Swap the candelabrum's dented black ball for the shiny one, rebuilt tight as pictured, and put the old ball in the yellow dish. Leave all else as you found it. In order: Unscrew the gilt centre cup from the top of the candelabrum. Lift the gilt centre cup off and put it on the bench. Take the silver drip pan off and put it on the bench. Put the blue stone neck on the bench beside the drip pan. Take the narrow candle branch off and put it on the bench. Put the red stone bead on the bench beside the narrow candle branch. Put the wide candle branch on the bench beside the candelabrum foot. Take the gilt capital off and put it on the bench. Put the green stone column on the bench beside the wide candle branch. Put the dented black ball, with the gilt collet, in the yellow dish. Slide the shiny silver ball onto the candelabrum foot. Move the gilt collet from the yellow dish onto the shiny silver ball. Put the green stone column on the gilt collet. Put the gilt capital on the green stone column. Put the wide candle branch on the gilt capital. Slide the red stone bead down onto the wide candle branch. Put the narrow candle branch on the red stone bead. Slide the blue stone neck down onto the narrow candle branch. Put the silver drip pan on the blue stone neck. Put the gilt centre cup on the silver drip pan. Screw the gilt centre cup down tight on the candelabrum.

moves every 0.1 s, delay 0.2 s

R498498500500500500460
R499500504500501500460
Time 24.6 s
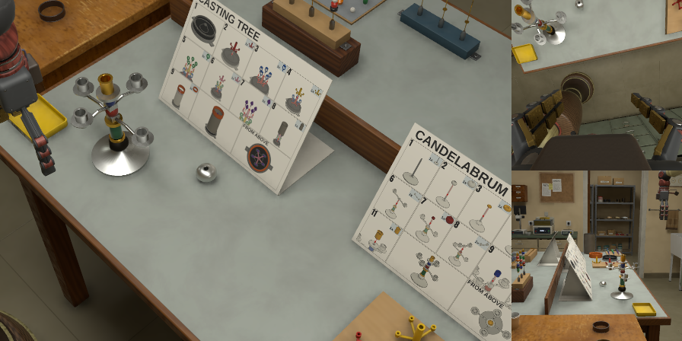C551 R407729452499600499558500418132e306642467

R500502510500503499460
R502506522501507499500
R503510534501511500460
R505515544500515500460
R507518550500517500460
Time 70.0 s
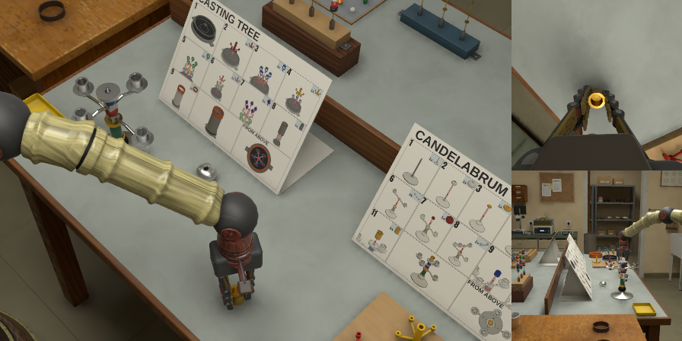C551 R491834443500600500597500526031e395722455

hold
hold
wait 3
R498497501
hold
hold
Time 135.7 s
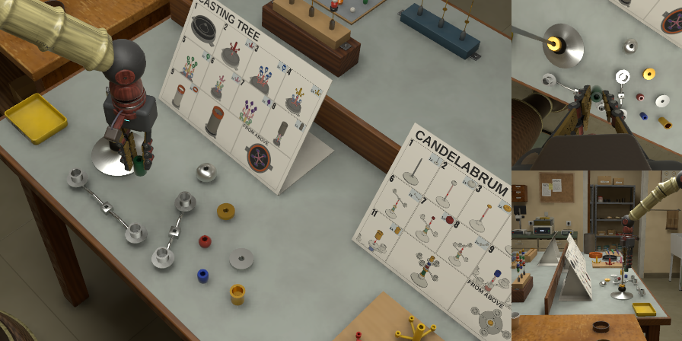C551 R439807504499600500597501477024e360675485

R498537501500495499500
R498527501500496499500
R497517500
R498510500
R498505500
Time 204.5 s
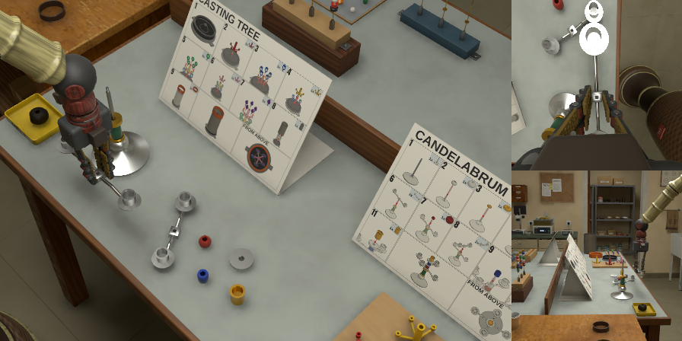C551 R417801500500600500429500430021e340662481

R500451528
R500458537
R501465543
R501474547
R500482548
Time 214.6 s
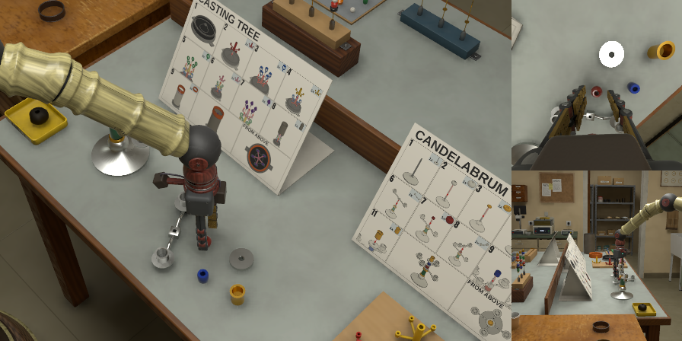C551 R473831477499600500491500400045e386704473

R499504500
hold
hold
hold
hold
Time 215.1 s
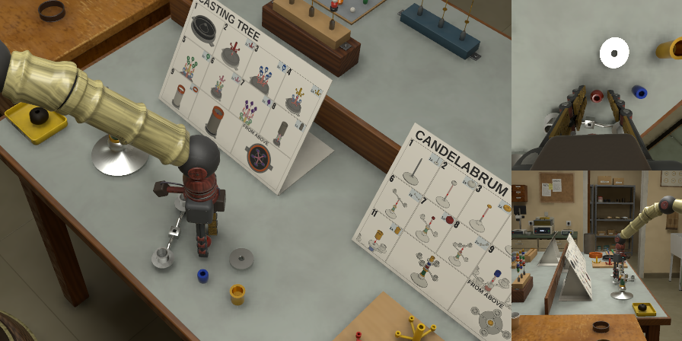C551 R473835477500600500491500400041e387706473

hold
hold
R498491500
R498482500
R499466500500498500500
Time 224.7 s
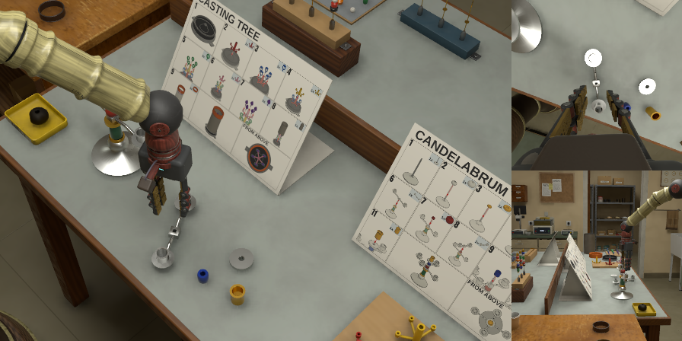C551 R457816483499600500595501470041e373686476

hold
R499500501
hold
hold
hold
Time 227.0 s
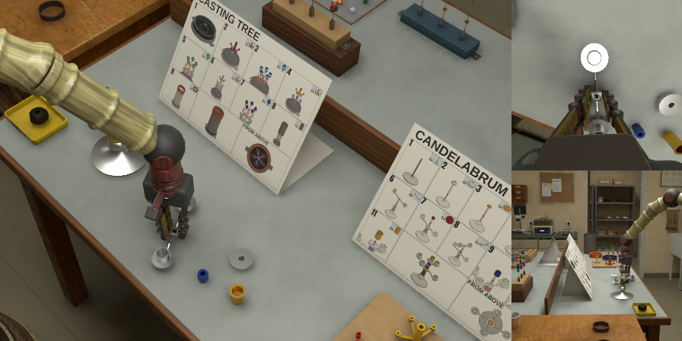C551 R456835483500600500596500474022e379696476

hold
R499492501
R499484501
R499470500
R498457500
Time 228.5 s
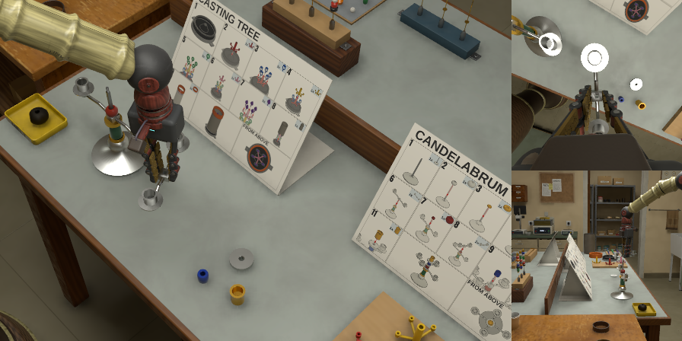C551 R453784489500600500595500468021e357668478

R472475543500512501500
R470482546501513501500
R469490547501513501500
R469495547501513500500
R469497546500513501500
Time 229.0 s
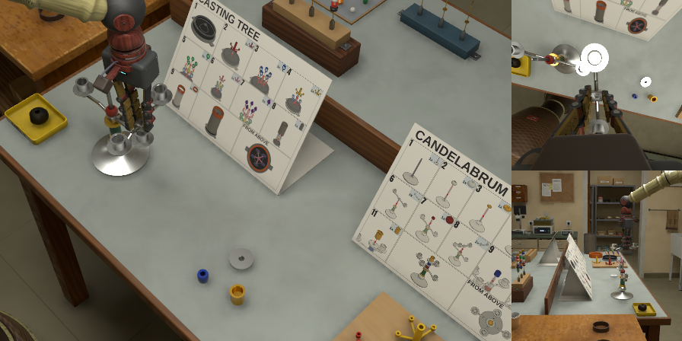C551 R440771510500600499586499449021e345661485

R470497545500513501500
R475497539501511501500
R480498531501508500500
R486498520501506500500
R491498512501504500500
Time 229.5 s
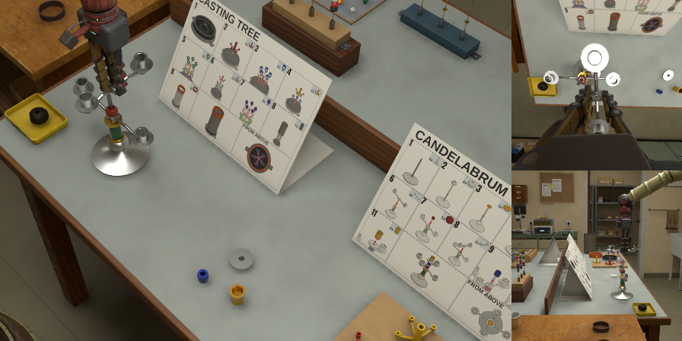C551 R426770532500600499573499432021e338659492

R496498504
R498498500
R499498499
hold
hold
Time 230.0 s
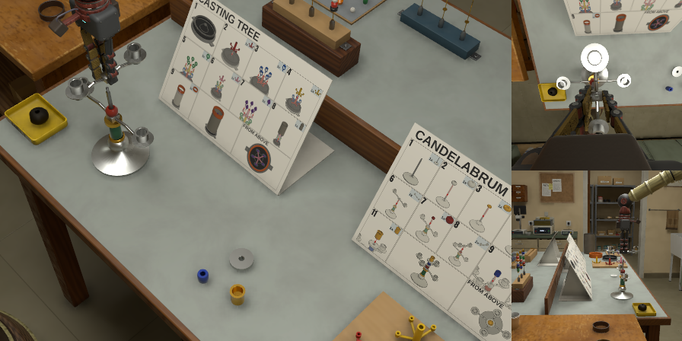C551 R422771536500600500570500429021e337659493

hold
hold
R499498498
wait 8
R497502501
R495507504
R494513505
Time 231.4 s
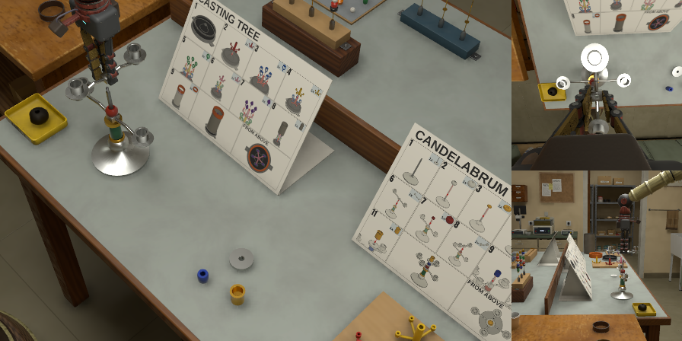C551 R422771536500600500570500429021e337659493

R495515504
R497515501
R498512499
R499511499
R499513499
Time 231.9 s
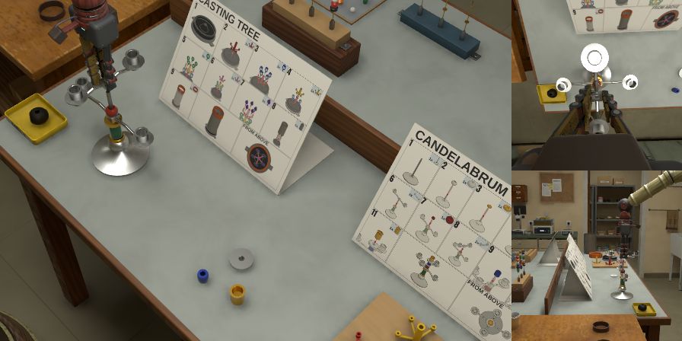C551 R420778539500600500570500429021e339661495

R499517499
R499521499
R499522498
R499520498
R499514498
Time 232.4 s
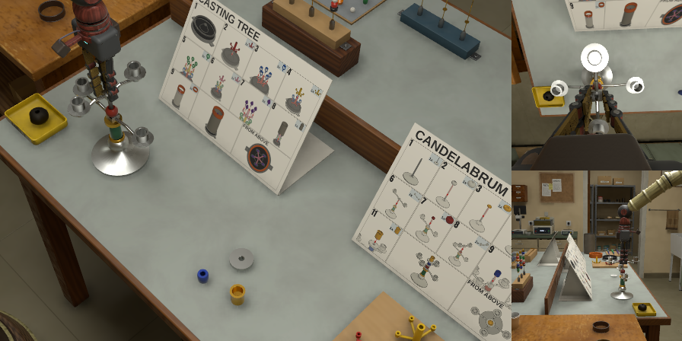C551 R420788539500600500570500429021e342664497

R499509498
hold
hold
R499498499
hold
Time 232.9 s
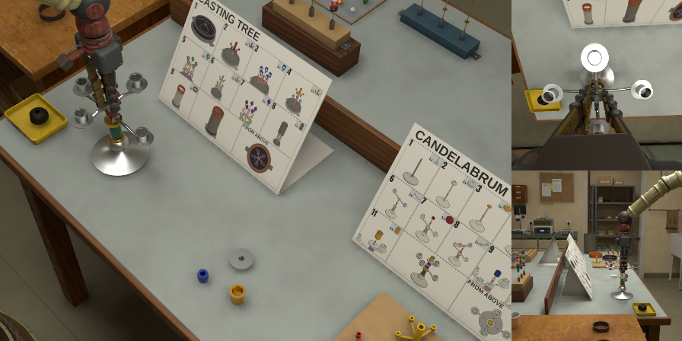C551 R420794539500600500570500429021e344666498

R499499498500500500514
hold
hold
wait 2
R500498500
hold
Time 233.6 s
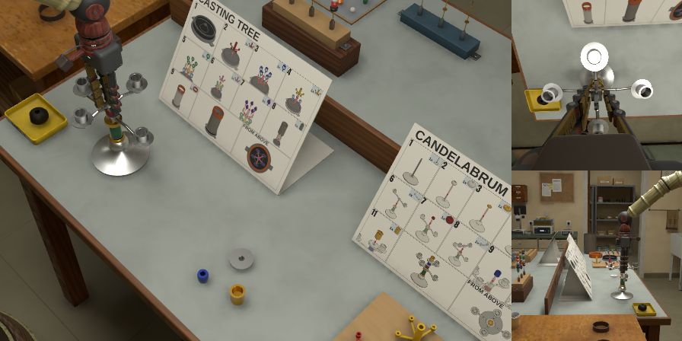C551 R420795538500600500570500429035e344666498

hold
hold
R499492499
R499484499
R500470499
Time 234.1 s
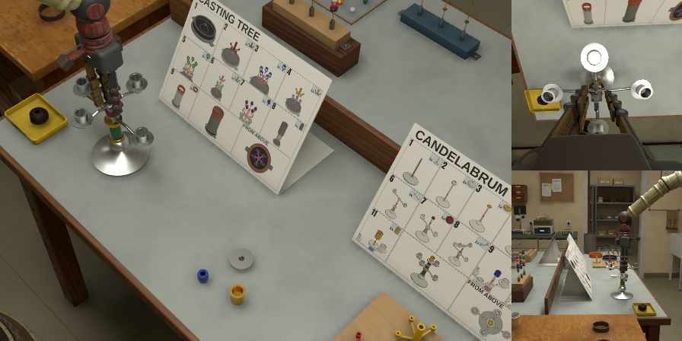C551 R420794538500600500570500429035e344666498

R499460499500500500506
R501451497
R504452491
R514465477
R522481464
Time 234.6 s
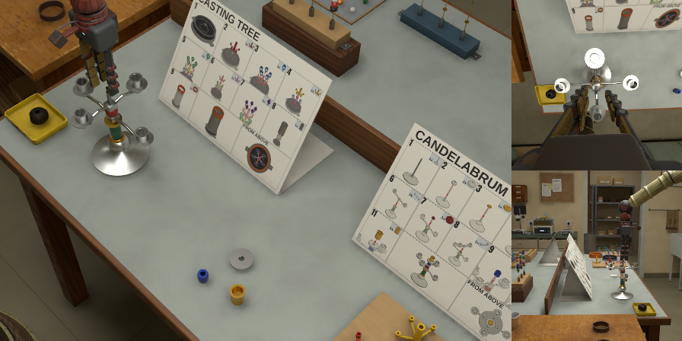C551 R421774537501600500570499429035e337659493

R528493455
R530498451
R530499450
R529499451
R528498452
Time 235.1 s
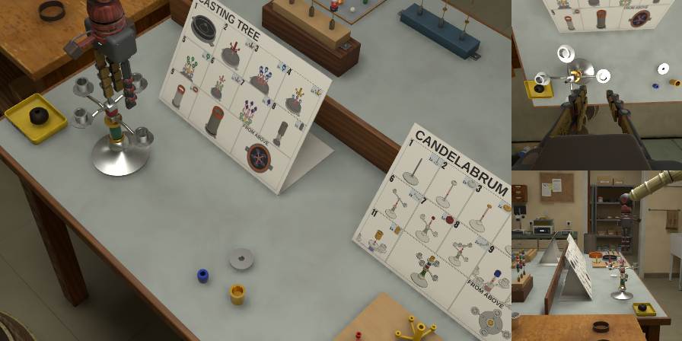C551 R435770516500600501570501429042e343660486

R528499452
R529499452
R528499453
R528500453
R528502453
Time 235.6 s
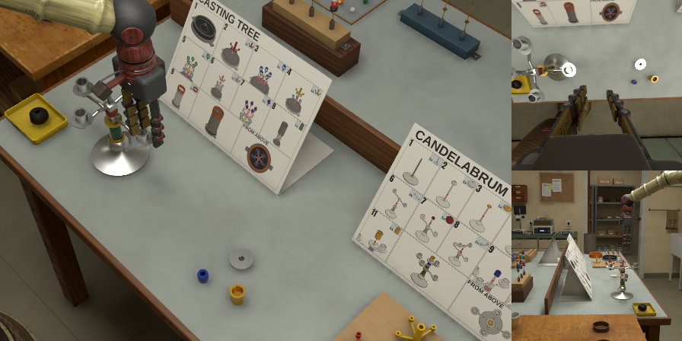C551 R451770491499600501570501429041e353665477

R528507454
R527513455
R524523458
R521530463
R517538470
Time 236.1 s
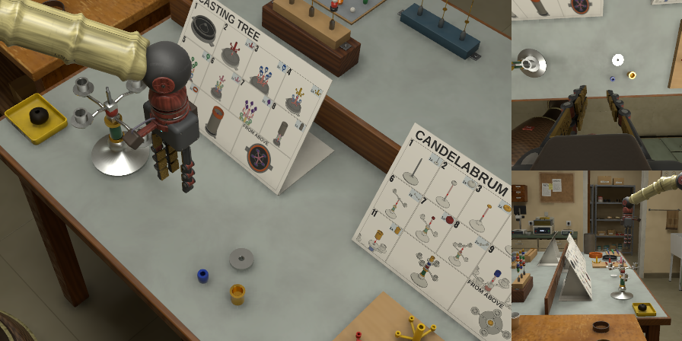C551 R466776467499600501570501429041e366674468

R513544476
R509550484
R505553491
R501554496
R499551499
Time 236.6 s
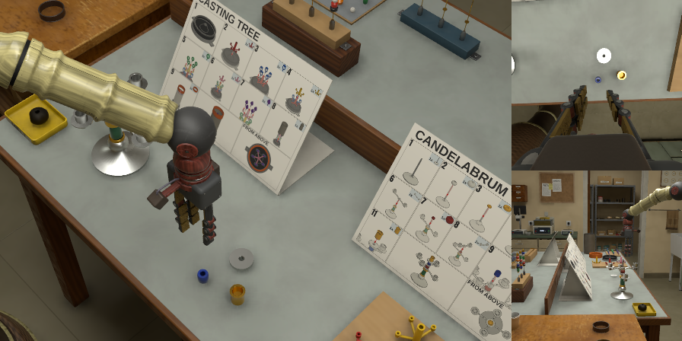C551 R473799456499600500570501429042e377688462

R498544501
R497535501
R498523501
R498513501
R498506501
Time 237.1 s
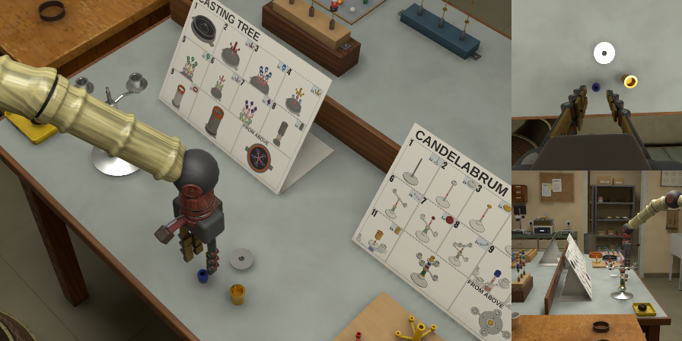C551 R473821455500600500570500429041e383698461

hold
hold
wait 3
R498497501
hold
hold
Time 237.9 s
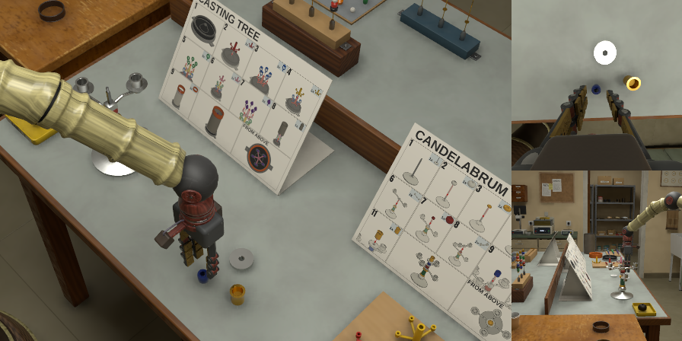C551 R473823455500600500570500429042e383699462

hold
R498505500
R498512501
R498521501
R499524501500500500470
R498521500
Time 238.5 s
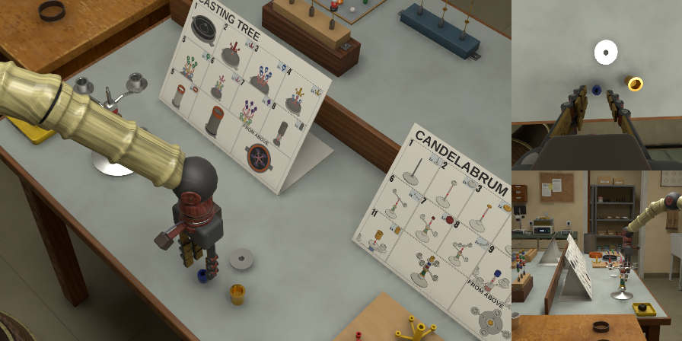C551 R473827456500600500570500429042e385702462

R498513500
R498504500
hold
hold
hold
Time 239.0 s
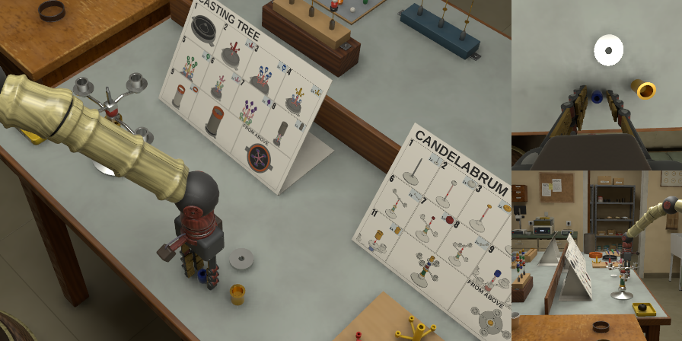C551 R473835456500600500570500429036e387706461

hold
hold
R499492500
R499484500
R500469500
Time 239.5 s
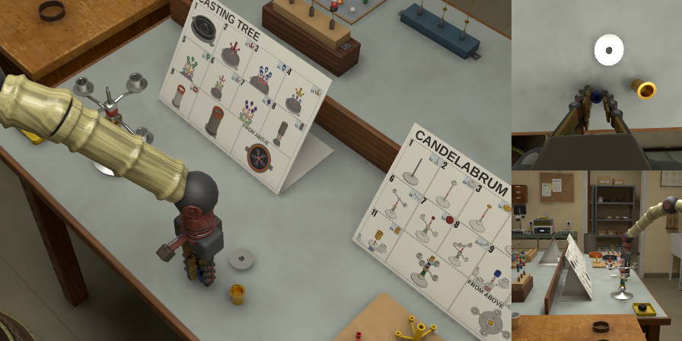C551 R473835456499600500570500429022e386706461

R498457500
R499446500
R498443501
R499441501
R498442502
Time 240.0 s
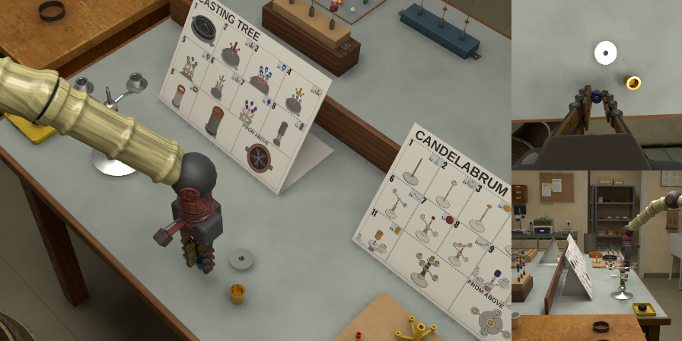C551 R473816456500600500570500429022e380693462

R496442505
R493443510
R489445518
R484449525
R479457532
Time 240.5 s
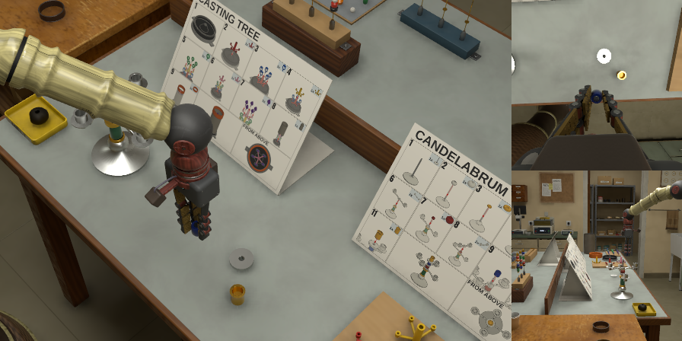C551 R471787458500600500570500429022e371680465

R475465538
R472474543
R470482546
R469490548
R468495549
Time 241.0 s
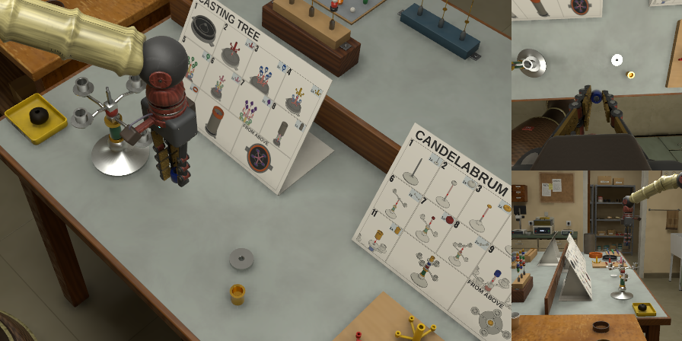C551 R460769476501600499570499429022e358667473

R468497549
R468498549
R468498548
R468498548
R468498548
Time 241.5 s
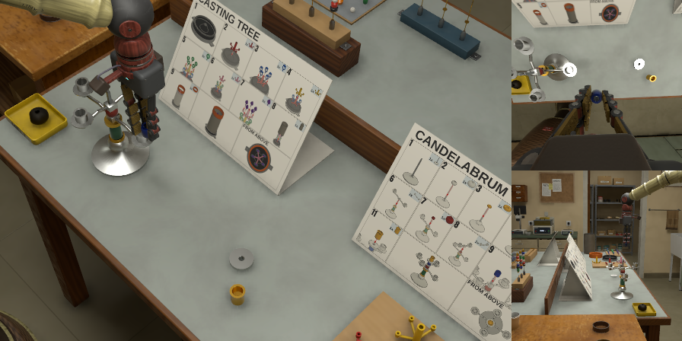C551 R444768501500600499570499429022e347661482

R468499549
R469499548
R470498546
R474498539
R479498531
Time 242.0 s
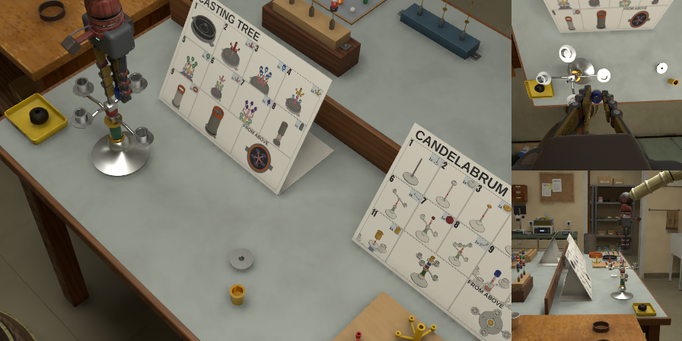C551 R428768526501600499570499429022e338658490

R485498521
R491498512
R496499504
R499499500
hold
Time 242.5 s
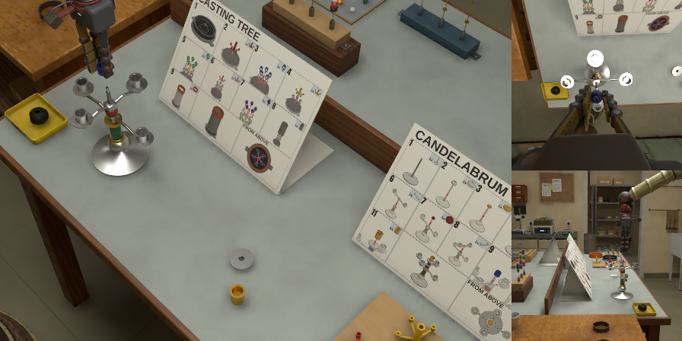C551 R420768539500600500570499429022e335657493

hold
R499498499
hold
hold
R500498498
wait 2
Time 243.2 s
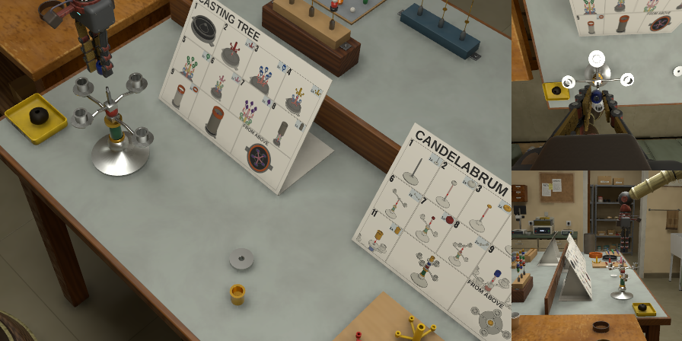C551 R420768539500600500570500429022e335657493

R499499499
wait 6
R499503498
R500509498
R500517498
R500521499
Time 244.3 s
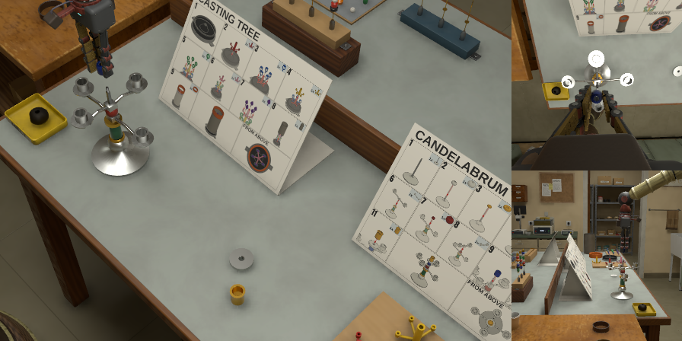C551 R420769539500600500570500429022e336658493

R499520498
R499515498
R499512498
R499511499
R499510499
